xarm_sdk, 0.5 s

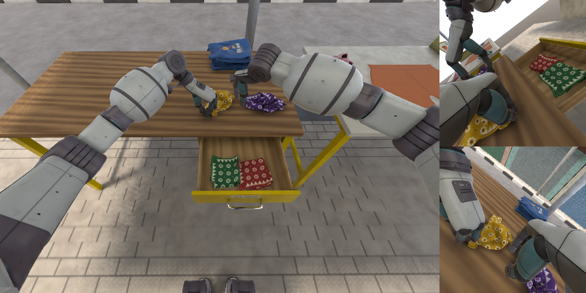R 803 -92 894, -1 0 -100, 98 21 -1, 30, tips 21 33 153, 30 83 154, 6 83 155. L 775 65 829, 1 1 -100, 8 100 1, 0, tips 18 -51 154, 26 -65 155, 4 -62 155. Base. Head 0 56. Camera 197 0 1407, 56 0 -83, 0 -100 0
right.set_servo_cartesian([803.4, -91.6, 893.6, -179.3, -0.1, 102.0])
right.set_gripper_position(212)
right.move_thumb(21.1, 32.9, 153.0)
right.move_index(30.0, 82.8, 154.5)
right.move_middle(5.8, 83.2, 154.6)
left.set_servo_cartesian([775.2, 64.8, 829.4, 179.5, 0.4, 175.4])
left.set_gripper_position(0)
left.move_thumb(17.9, -51.0, 153.6)
left.move_index(26.1, -64.7, 155.0)
left.move_middle(4.4, -61.7, 154.9)
base.move(0.0, 0.0, 0.0)
head.move(0.0, 55.9)

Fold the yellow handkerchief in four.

right.set_servo_cartesian([803.6, -91.8, 893.9, -179.3, -0.1, 102.1])
right.set_gripper_position(209)
right.move_thumb(21.3, 32.7, 153.0)
right.move_index(30.0, 82.5, 154.5)
right.move_middle(5.8, 83.1, 154.6)
left.set_servo_cartesian([774.1, 68.6, 841.8, 179.5, 0.4, 175.4])
left.move_thumb(24.3, -81.2, 141.0)
left.move_index(28.5, -45.1, 146.7)
left.move_middle(6.5, -51.3, 149.5)
